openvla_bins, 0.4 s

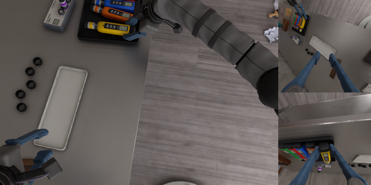R -32 -214 879, -48 10 87, -14 97 -19, 34. L -218 117 574, 5 -19 98, 13 97 19, 34. Camera 798, 1 -34 -94

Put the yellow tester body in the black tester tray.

129 126 135 127 128 128 0 128 128 128 128 128 128 70
